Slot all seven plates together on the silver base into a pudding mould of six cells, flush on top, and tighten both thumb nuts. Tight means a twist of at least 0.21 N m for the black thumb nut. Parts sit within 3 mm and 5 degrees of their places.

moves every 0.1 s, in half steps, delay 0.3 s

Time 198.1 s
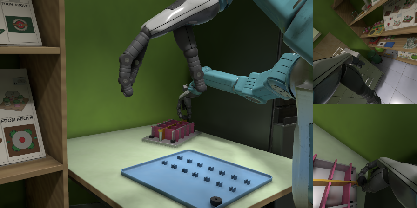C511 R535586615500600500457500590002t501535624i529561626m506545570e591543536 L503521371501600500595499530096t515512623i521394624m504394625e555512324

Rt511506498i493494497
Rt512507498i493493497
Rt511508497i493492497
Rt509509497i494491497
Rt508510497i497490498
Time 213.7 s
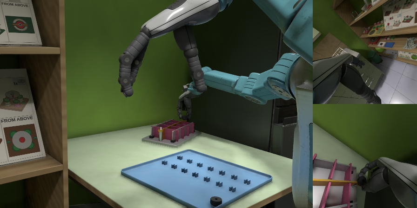C511 R535586615500600500457500590001t502537624i530560625m506545570e591543536 L503521371501600500595499530096t515512623i521394624m504394625e554512324

Rt511506498i493494498
Rt511507498i493493498
Rt511508498i494492498
Rt509509497
Rt505500500i497500500
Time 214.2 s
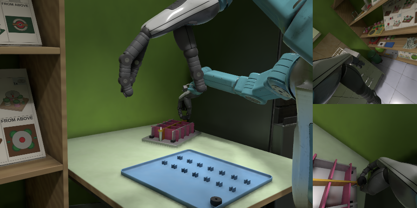C511 R535586615500600500457500590008t508532624i523565626m506545570e591543536 L503521371501600500595499530096t515512623i521394624m504394625e554512324

Rt503497500i498503500
Rt502496500i499504500
Rt497497499i502503499
Rt490499499i509500499
Rt484504500i514496500
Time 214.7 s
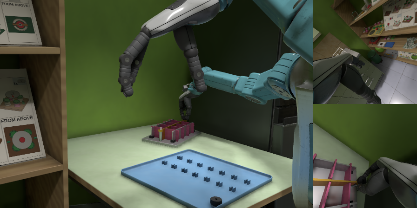C511 R535586615500600500457500590012t516529625i515567626m506545570e591543536 L503521371501600500595499530096t515512623i521394624m504394625e554512324

Rt484507500i514493500
Rt491508500i508492500
Rt500510499i500491499
Rt507511499i495490498
Rt508510499i494491498
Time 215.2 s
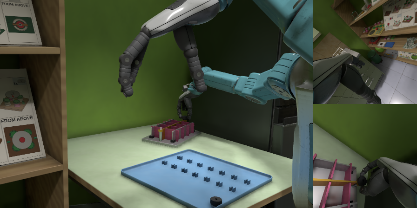C511 R535586615500600500457500590012t502529624i528567626m506545570e591543536 L503521371501600500595499530096t515512623i521394624m504394625e554512324

Rt508505500i495493498
Rt509505499i496494498
Rt510504499i495494498
Rt511505498i494494497
Rt512505498i493494497
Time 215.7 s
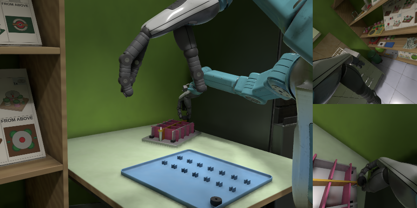C511 R535586615500600500457500590002t501536624i528561626m506545570e591543536 L503521371501600500595499530096t515512623i521394624m504394625e555512324

Rt512506498i493493497
Rt511508498i493492498
Rt510509498i495491498
Rt508510497
Rt504499499i498501499
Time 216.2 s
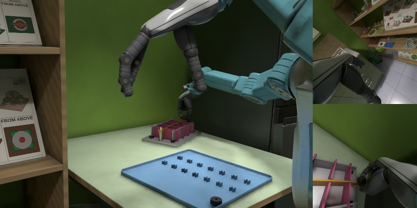C511 R535587615500600500457500590009t509531624i521566626m506545570e591543536 L503521371501600500595499530096t515512623i521394624m504394625e554512324

Rt503496499i499504499
Rt500496500i500503500
Rt493498500i506501500
Rt486502500i513497500
R500502500t483507500i515494500
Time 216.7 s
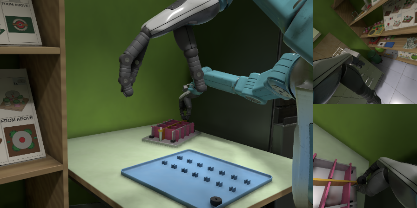C511 R535587615500600500457500590013t516528624i515568626m506545570e591543536 L503521371501600500595499530096t515512623i521394624m504394625e554512324

Rt489509500i511493500
Rt497509499i503492499
Rt505510499i497490498
Rt507510499i494490498
Rt508506500i495493499
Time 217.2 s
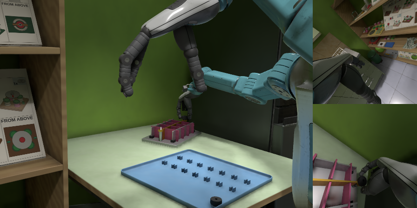C511 R535587615500600500457500590009t500531624i531565626m506545570e591543536 L503521371501600500595499530096t515512623i521394624m504394625e555512324

Rt509506499i495493498
Rt509505499i494494498
Rt510505498i493494497
Rt511506498i493494497
Rt511507498i493493497
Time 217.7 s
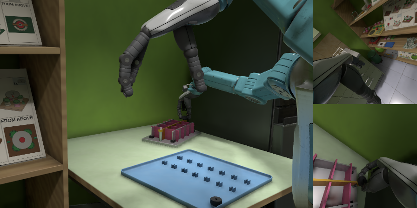C511 R535587615500600500457500590003t502535624i529562626m506545570e591543536 L503521371501600500595499530096t515512623i521394624m504394625e555512324

Rt511508497i494492497
Rt509509497i494491497
Rt507510497i497490498
Rt503499500i498500500
Rt501496500i499503500
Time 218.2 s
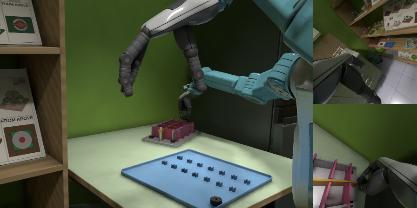C511 R535587615500600500457500590010t512531624i519566626m506545570e591543536 L503521371501600500595499530096t515512623i521394624m504394625e554512324

Rt501495500i500504500
Rt496497500i504503500
Rt489501500i511499500
Rt484505500i515495500
Rt485508500i513493500
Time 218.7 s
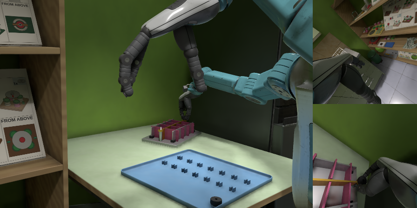C511 R535587615500600500457500590014t517528624i515569626m506545570e591543536 L503521371501600500595499530096t515512623i521394624m504394625e555512324

Rt493508499i506492499
Rt502510499i499491498
Rt507510499i494490498
Rt509506500
hold
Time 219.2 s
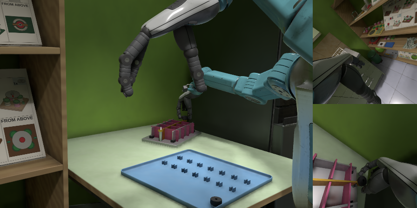C511 R535587615500600500457500590007t499532624i532564626m506545570e591543536 L503521371501600500595499530096t515512623i521394624m504394625e554512324

Rt508505499i495494498
Rt509505499i494495498
Rt510505498i493495497
Rt511505498i493494497
Rt511507497i493493497
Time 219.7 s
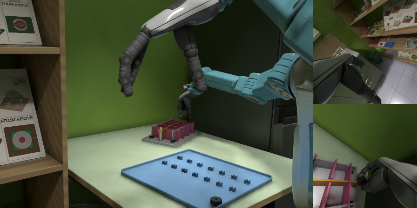C511 R535587615500600500457500590002t503535624i528561626m506545570e591543536 L503521371501600500595499530096t515512623i521394624m504394625e554512324

Rt510508498i494492498
Rt509509497
Rt505500500i497500500
Rt503497500i498502500
Rt502496500i499504500
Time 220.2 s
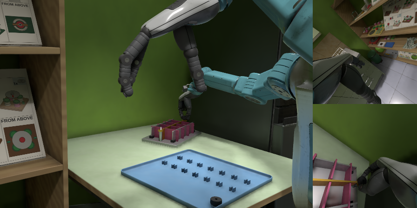C511 R535587615500600500457500590009t511531624i519566626m506545570e591543536 L503521371501600500595499530096t515512623i521394624m504394625e554512324

Rt499497500i502503500
Rt491499500i508501500
Rt485503500i514497500
Rt484507499i515493499
Rt490508499i509492499
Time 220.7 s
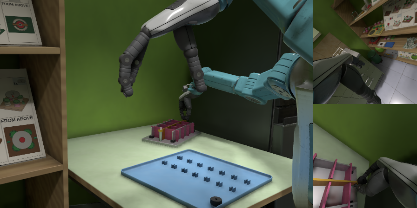C511 R535587615500600500457500590016t517527624i515570626m506545570e591543536 L503521371501600500595499530096t515512623i521394624m504394625e554512324

Rt499509499i502492499
Rt506510500i496491499
Rt508510499i494490498
Rt508506500i495493499
Rt508505499i495494498
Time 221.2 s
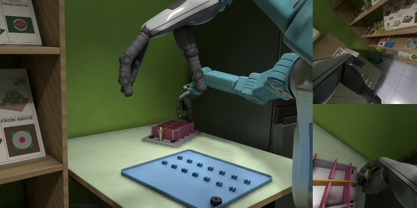C511 R535587615500600500457500590004t500534624i531562625m506545570e591543536 L503521371501600500595499530096t515512623i521394624m504394625e554512324

Rt509504499i494494498
Rt510504498i493495497
Rt511505498i493494497
Rt512507498i493493497
Rt512508498i494492498
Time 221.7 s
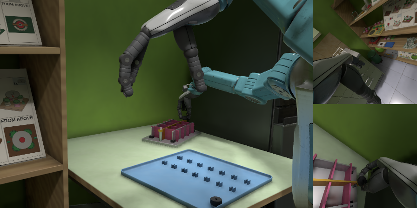C511 R535587615500600500457500590004t503535624i527562626m506545570e591543536 L503521371501600500595499530096t515512623i521394624m504394625e555512324

Ri495491498
Rt508510497
Rt504499499i498500499
Rt503496499i499503499
Rt501496500i500504500
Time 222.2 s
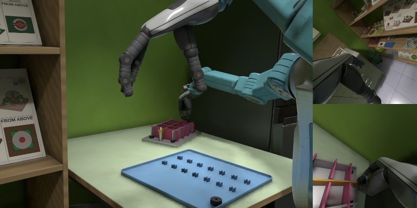C511 R535587615500600500457500590011t512530625i518567626m506545570e591543536 L503521371501600500595499530096t515512623i521394624m504394625e554512324

Rt494498500i505502500
Rt487502500i512498500
Rt483506500i515494500
Rt488508500i512492500
Rt496509500i505492500
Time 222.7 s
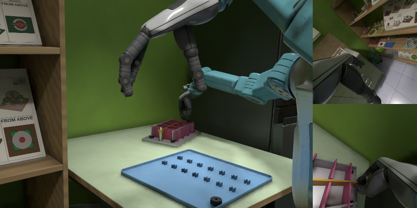C511 R535587615500600500457500590017t516526624i516571626m506545570e591543536 L503521371501600500595499530096t515512623i521394624m504394625e555512324

Rt504510499i498491498
Rt507510499i494490498
Rt508506500i494493498
Rt508506499
Rt509506499i495494498
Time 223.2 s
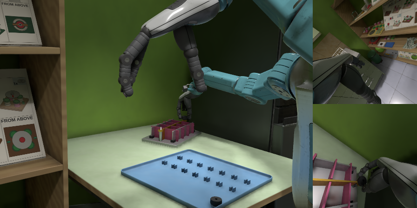C511 R535587615500600500457500590003t501535624i531561626m506545570e591543536 L503521371501600500595499530096t515512623i521394624m504394625e554512324

Rt510506498i494494497
Rt511506498i493494497
Rt512507498i493493497
Rt511508497i493492497
Rt510509497i494491497
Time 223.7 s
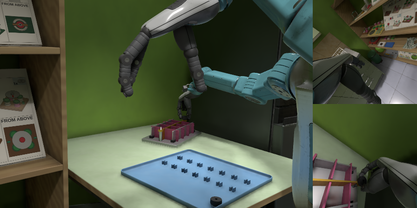C511 R535587615500600500457500590005t503534624i527563626m506545570e591543536 L503521371501600500595499530096t515512623i521394624m504394625e554512324

Ri496490498
Rt503500500i497500500
Rt502497500i499503500
Rt501496500i499504500
Rt497497499i503503499
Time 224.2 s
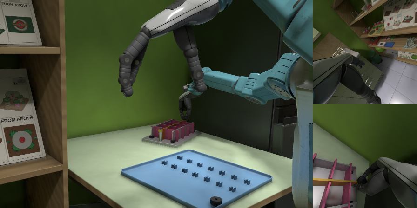C511 R535587615500600500457500590010t516530624i516567626m506545570e591543536 L503521371501600500595499530096t515512623i521394624m504394625e554512324

Rt490499500i509500500
Rt484504500i514496500
Rt484507500i514493500
Rt492509499i508492499
Rt501509499i501491499
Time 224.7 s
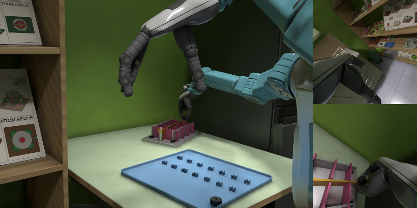C511 R535587615500600500457500590016t513526624i518570625m506545570e591543536 L503521371501600500595499530096t515512623i521394624m504394625e555512324

Rt507510499i495490498
Rt507509499i494491498
Rt507505500i495494499
Rt508505499
Rt510504499i495495498
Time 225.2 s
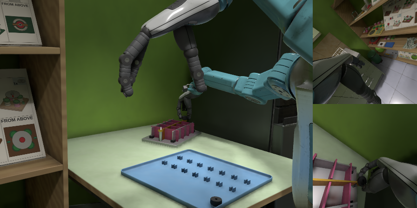C511 R535587615500600500457500590002t501536624i531561625m506545570e591543536 L503521371501600500595499530096t515512623i521394624m504394625e554512324

Rt510505498i493495497
Rt511505498i493495497
Rt511506498i493494498
Rt511508498i494492498
Ri495491498
